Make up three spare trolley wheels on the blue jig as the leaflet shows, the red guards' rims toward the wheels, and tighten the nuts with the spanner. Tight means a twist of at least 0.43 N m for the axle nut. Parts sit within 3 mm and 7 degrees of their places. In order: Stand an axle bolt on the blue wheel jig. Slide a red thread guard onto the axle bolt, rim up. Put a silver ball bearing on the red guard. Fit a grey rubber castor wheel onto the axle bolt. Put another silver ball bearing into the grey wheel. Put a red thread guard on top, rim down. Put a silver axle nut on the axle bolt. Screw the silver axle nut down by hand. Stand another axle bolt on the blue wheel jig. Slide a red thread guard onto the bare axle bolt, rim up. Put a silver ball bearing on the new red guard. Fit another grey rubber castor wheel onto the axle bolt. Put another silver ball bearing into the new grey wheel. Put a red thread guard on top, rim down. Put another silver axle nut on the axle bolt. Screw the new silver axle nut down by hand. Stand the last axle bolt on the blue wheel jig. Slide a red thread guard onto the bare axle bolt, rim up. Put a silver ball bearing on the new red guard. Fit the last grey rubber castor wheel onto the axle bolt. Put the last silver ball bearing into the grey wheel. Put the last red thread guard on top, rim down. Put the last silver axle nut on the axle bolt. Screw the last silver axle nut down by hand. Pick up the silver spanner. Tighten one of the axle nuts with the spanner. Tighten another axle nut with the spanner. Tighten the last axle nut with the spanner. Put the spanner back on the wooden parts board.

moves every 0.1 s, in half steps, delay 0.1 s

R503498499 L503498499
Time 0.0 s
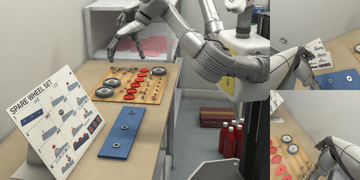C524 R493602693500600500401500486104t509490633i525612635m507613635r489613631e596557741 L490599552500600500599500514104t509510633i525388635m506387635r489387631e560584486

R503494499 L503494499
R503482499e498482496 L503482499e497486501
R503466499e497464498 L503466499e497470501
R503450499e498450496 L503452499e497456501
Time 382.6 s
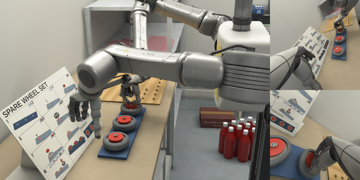C524 R491661575500600501404500526004t517536622i519566624m507547580r489543571e515556636 L464620457500600501555500417104t509510633i525388635m506387635r489387631e556561399

R503496502497384501500e553468582
R503496502497392501500
R502496504497430501500
hold
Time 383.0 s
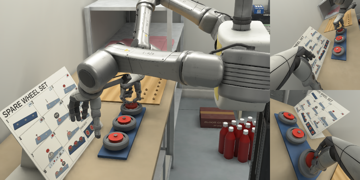C524 R492661575500600501409500458004t517536622i519566624m507547580r489543571e524549648 L465619458500600500555500417104t509510633i525388635m506387635r489387631e556561399

hold
R502498501497500501500
hold
hold
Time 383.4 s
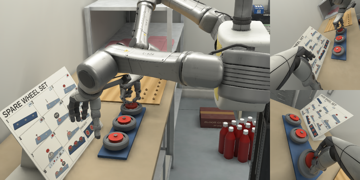C524 R492660575500600500410500456004t517536622i519566624m507547580r489543571e525550649 L464620457500600500555500417104t509510633i525388635m506387635r489387631e556561399

Rt500502500i500498500
R503498499501502498500t501505500i500495500
R503500499501504498500i500495500
R502500501500512500500t501505500i501495500
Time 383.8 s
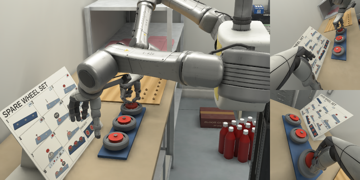C524 R492660575500600500410500457000t518539622i519563624m507547580r489543571e524549648 L464620457500600500555500417104t509510633i525388635m506387635r489387631e556561399

R503500502500548500500t500502500i500498499e480522483
R503500502500588500500t501505498i501495497m500500498r500500499
R503502499500610500500m500500496r500500497e446538427
R501502498502616501500t501506498i501494497
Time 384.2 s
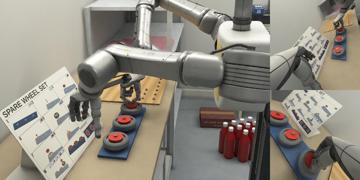C524 R492660575501600499400501506000t518540622i519562624m507547578r489543570e518554641 L464619458500600500555500417104t509510633i525388635m506387635r489387631e556561399

R503502499502618501500t501507498i501493497m500500497r500500497
R504502500502618501500i501492497m500500497r500500497e458540420
R504502500503616499500t501508497m500500497r500500497
R503502499503616499500t501509497i502491496m500500497r500501497
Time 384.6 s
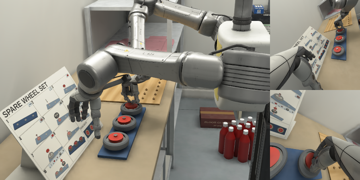C524 R492660575500600499437501577000t518540623i519562624m507547574r489543566e510562626 L464620457500600500555500417104t509510633i525388635m506387635r489387631e556561399

R503502499501616498500t501509497m500500497r500501497
R502502501500616500500
R502502501501616498500t501509497m500500497r500501498e488536478
R502502501501618498500e492524486
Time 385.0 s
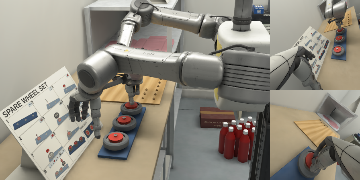C524 R492660575500600500513500599000t518540623i520562624m507547571r489545562e506571621 L464619458500600500555500417104t509510633i525388635m506387635r489387631e556561399

R500502500500616500500
R501502503500616500500t501509497m500501498r500501498
R501502506498616499500
R501502503498616499500e508536552
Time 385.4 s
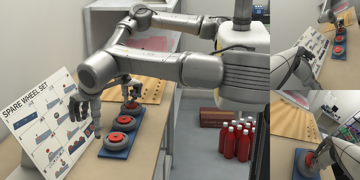C524 R492660575500600500581500558000t518540623i520562624m507548568r489546560e506577626 L464620457500600500555500417104t509510633i525388635m506387635r489387631e556561399

R501502503498618499500
R501502503500618500500e524538583
R502502504497618501500
R502502504497616501500
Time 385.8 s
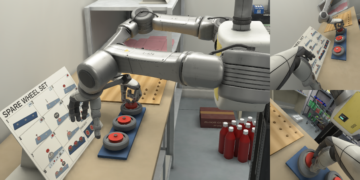C524 R491660575499600501598501480000t518540623i520562624m507548568r489546560e511583641 L464619457500600500555500417104t509510633i525388635m506387635r489387631e556561399

R502502504498616499500
R502502504498616499500
R502502504497618501500
R504502505497618501500
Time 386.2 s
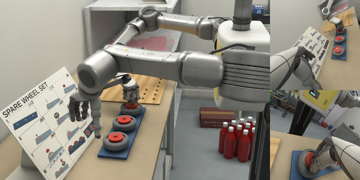C524 R491660575500600502553501415000t518540623i520562624m507548568r489546560e521583659 L464620458500600501555500417104t509510633i525388635m506387635r489387631e556561399

R504502505497618501500e555454560
R504502505496608502500
R503500502494570501500
R503500502496530500500
